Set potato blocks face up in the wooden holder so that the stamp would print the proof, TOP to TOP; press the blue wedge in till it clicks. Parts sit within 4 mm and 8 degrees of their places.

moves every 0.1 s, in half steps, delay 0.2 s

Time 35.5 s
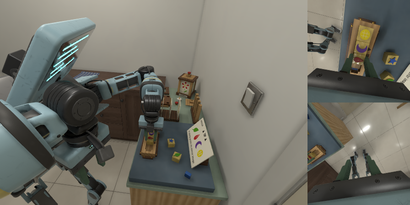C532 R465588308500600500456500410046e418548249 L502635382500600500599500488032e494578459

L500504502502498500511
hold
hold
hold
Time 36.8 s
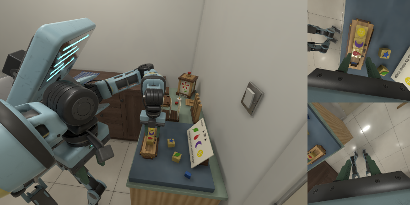C532 R465588308500600500456500410046e418548249 L505626380500600500599500485043e494574457

L593508437500532500500e530494423
L584512442498528498500
L567516452498522498500
L544514469498514498500
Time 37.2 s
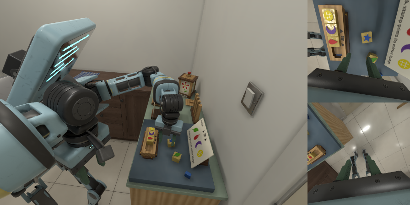C532 R465588308500600500456500410046e418547249 L525626366499600501593501462046e502573438

L520508488500506498500
L504500499500502500500
hold
hold
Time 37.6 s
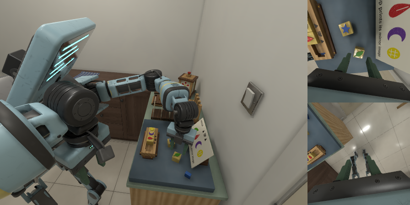C532 R465588308500600500456500410046e418548249 L533629361499600500589501454046e504575432

L500520500500500498500
L500538500498498498500
L500542500
L502534500
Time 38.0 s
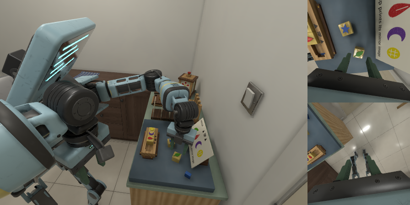C532 R465588308500600500456500410046e418548249 L533630361500600500589500454046e504575433

L500524500
L500514500
hold
hold
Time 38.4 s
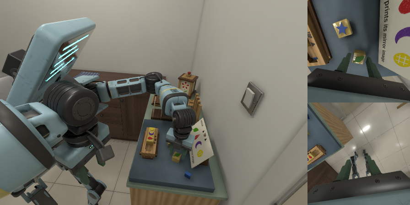C532 R465588308500600500456500410046e418548249 L533638361500600499589500455046e505579433

L500500500500500500483
hold
hold
hold
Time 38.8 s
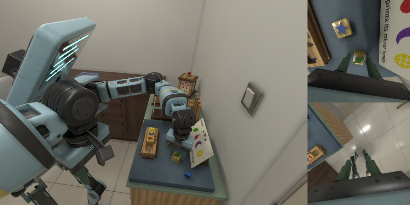C532 R465588308500600500456500410046e418548249 L533638361500600499589500455046e505579433

L500498500
L500484500500500500495
L500466500
L498448500
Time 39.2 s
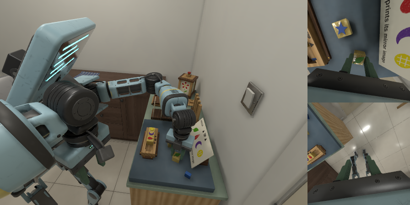C532 R465588308500600500456500410046e418548249 L533638361500600500589500455032e505579433

L496438499
L477444507502494500500e491466511
L456458516502486500500
L430476527500476500500
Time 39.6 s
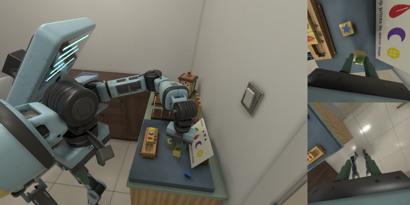C532 R465588308500600500456500410046e418548249 L532627361500600499589499455032e504575433

L413492535500472500500
L404504538500470502500
L405506536500470502500
L422508528500474502500e483498536
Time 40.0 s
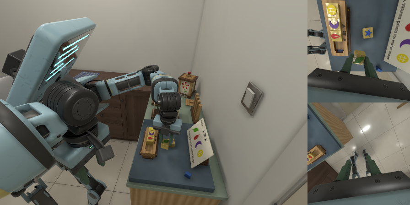C532 R465588308500600500456500410046e418548249 L516622367501600500596499472032e501571442

L441508521500480502500e487494523
L468506512e492496513
L489502505e498500504
hold
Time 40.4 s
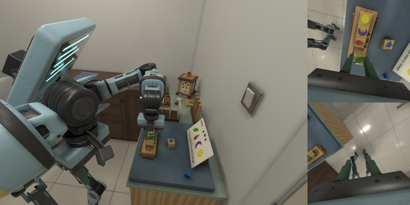C532 R465588308500600500456500410046e418548249 L501624373501600499599499488032e497571450

hold
L502508500502500500500
L502518500
L502526498
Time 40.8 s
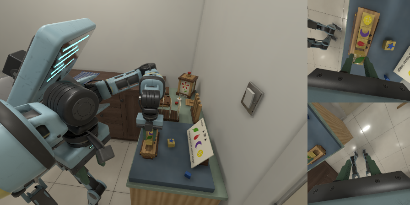C532 R465588308500600500456500410046e418548249 L501624373500600500599500489032e497571451

L500528498
L500528500
L500526502
L499522504
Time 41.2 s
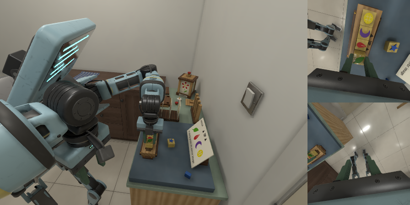C532 R465588308500600500456500410046e418548249 L501630373500600500599500489032e498574450

L501516504
L502510502
L500508502
L500506502
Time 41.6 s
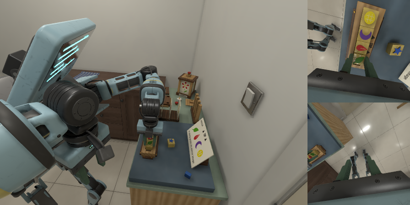C532 R465588308500600500456500410046e418548249 L501634374500600500599500489032e498576451

hold
hold
L500502500502498500511
hold
L500502502500500500500
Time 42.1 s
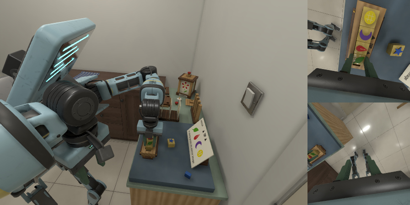C532 R465588308500600500456500410046e418548249 L501635374500600500599500488032e498576451

hold
hold
hold
L500502500
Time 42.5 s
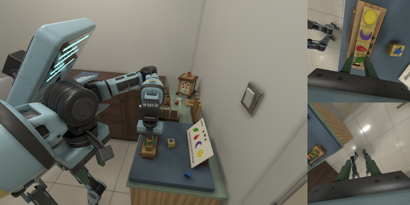C532 R465588308500600500456500410046e418548249 L501635374500600500599500489032e498576451

hold
L500498500
L500488500
L500476500
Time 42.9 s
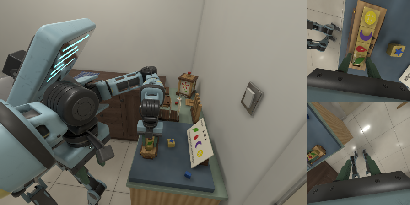C532 R465588308500600500456500410046e418548249 L501635374500600500599500489043e498576451

L500464500
L502460496500502500500
L521468480500508500500
L543480461500516500500e516484456
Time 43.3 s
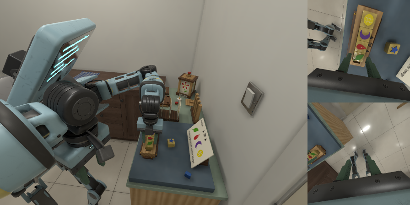C532 R465588308500600500456500410046e418548249 L501628374500600500599500488043e497574451

L566492442502524500500e522484438
L582498426500530500497
L589502419500534500500
L591502419498534498500
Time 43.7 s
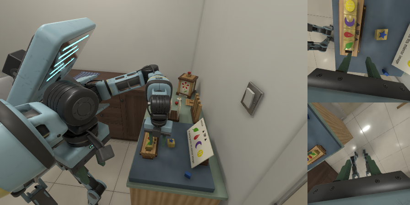C532 R465588308500600500456500410046e418548249 L512625364500600501597500475043e500571443

L589508421498534498500
L587512422498534498500
L573514433500528498500
L555514451500520498500e499506427
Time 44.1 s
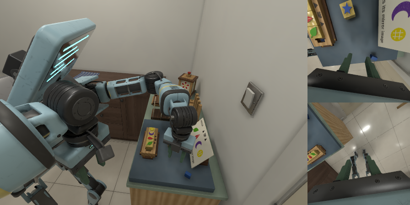C532 R465588308500600500456500410046e418548249 L531626347499600500587501451040e505573423

L532508474
L511502493498504498500
L502502500
hold
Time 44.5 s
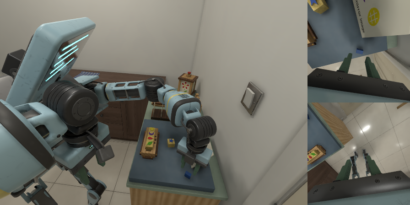C532 R465588308500600500456500410046e418547249 L541629338500600501581501441040e506575407

L500502498
L502518498
L502536500
L502544500
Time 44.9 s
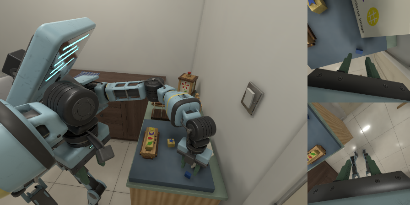C532 R465588308500600500456500410046e418548249 L541629338500600500580500441040e506575407

L502540500
L500526500
L500514500
hold
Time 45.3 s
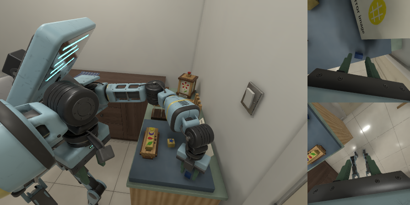C532 R465588308500600500456500410046e418548249 L541638338500600500580500441040e506580407

hold
L500500500500500500478
hold
hold
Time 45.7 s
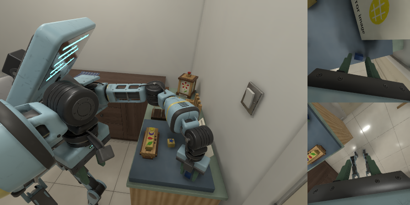C532 R465588308500600500456500410046e418548249 L541639338500600500580500441040e506580407

hold
L500498500
L500484500500500500493
L500466500500500500504
L498448500
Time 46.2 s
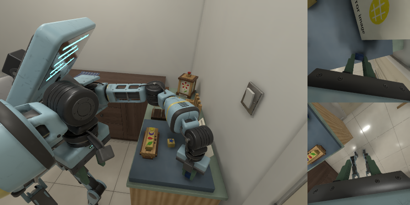C532 R465588308500600500456500410046e418548249 L541638338500600500580500441023e506580407

L496440501
L478442513500492500500
L456456531500484502500
L433476548500476502500
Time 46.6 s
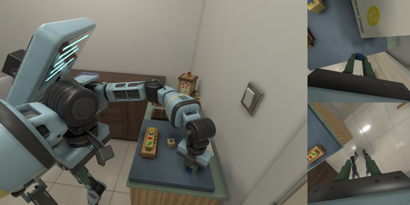C532 R465588308500600500456500410046e418548249 L541629338501600500581500441023e506576407

L416492558500468500500e493482586
L407500563500466500500e489486589
L407502563500466502500e486490581
L407504563500466502500
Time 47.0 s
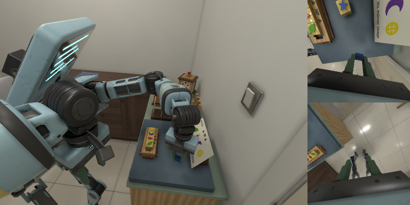C532 R465588308500600500456500410046e418548249 L528623347501600500590499455023e505571421

L410506561502466502500
L423508553502472502500
L443508539500478502500
L469504520500488502500
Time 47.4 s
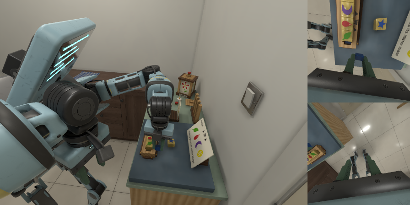C532 R465588308500600500456500410046e418548249 L508623360501600500598499479023e502570438

hold
hold
hold
L500514502
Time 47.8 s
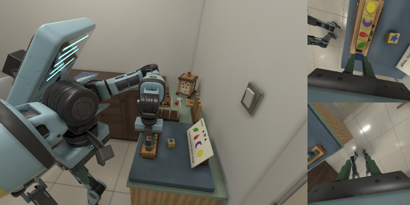C532 R465588308500600500456500410046e418548249 L500624366500600500599500489023e500571443

L499528504
L502532502e502510502
L502530500e502508500
L500528500e502508500
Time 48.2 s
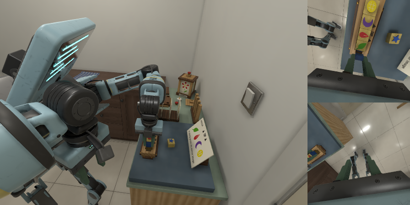C532 R465588308500600500456500410046e418548249 L500627366500600500599500489023e500572444

L498526500e502510500
L500522500e502510498
L500518500e502508500
L500510500
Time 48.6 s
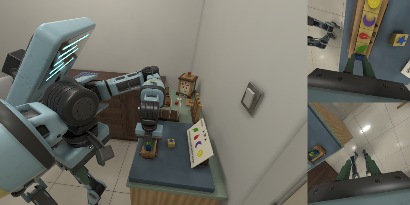C532 R465588308500600500456500410046e418548249 L500633366500600500599500489023e501574444

L500506500
hold
hold
L500506500502500502510
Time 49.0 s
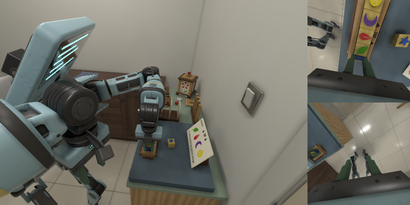C532 R465588308500600500456500410046e418547249 L500635366501600500599499489023e501575444

L500506500502500502507
L500506500500500500500
hold
L500496500
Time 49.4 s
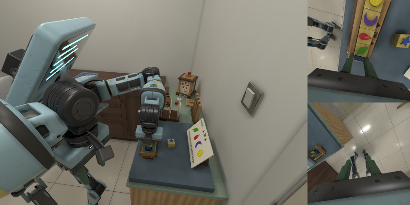C532 R465588308500600500456500410046e418547249 L500636366500600501599501489030e501575443

L500486500
L500478500
L501480496
L501486494
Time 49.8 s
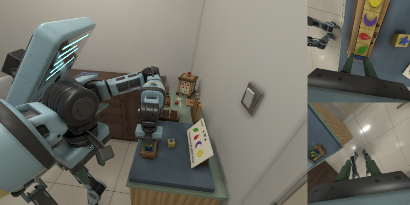C532 R465588308500600500456500410046e418547249 L500634366500600500599500489030e501574443

L499494496
hold
hold
L500500500500500500470
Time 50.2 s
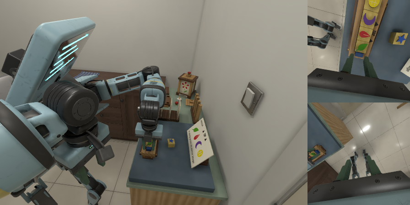C532 R465588308500600500456500410046e418547249 L500631365500600500599500489030e501573443

hold
hold
hold
hold
hold
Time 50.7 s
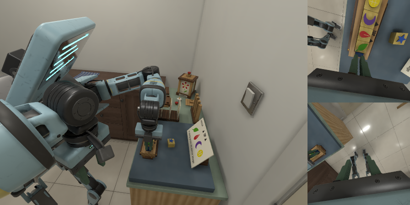C532 R465588308500600500456500410046e418547249 L500631365500600500599500489000e501573443

L500502500
L500508500
L500516500
L500518500
L500524502
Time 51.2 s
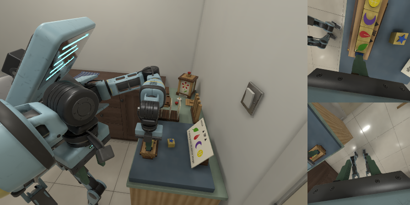C532 R465588308500600500456500410046e418547249 L500632365500600500599500489000e501573443

L500532502
L502536502
L502540502
L502544502
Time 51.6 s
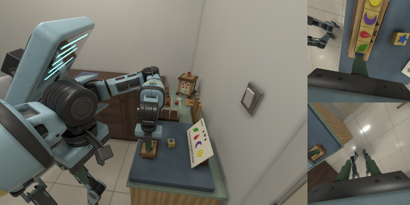C532 R465588308500600500456500410046e418547249 L500633365501600500599499489000e501574443

hold
hold
L502528502
L500510502e498496502
L500494502
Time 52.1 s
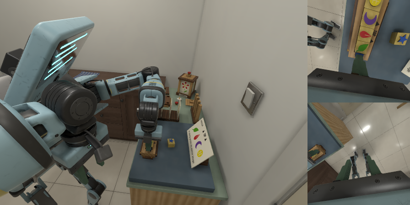C532 R464588308501600500456500410046e418547249 L500633365501600500599499489000e501574443

L500476502500500502520
L501456504498500500500
L499444510498500500540
L498430532500500500538
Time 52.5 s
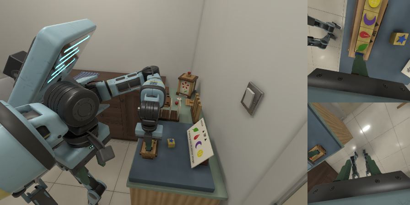C532 R465588308500600500456500410046e418548249 L500631365500600501599501489003e501572443

L499424554500500500538
L498432576e463488570
L495446586e458496573
L496464578
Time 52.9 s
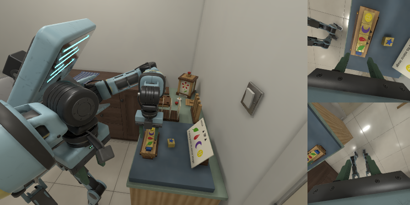C532 R465588308500600500456500410046e418548249 L500616372500600500599500489061e497569449

L499478558
L500490532
hold
hold
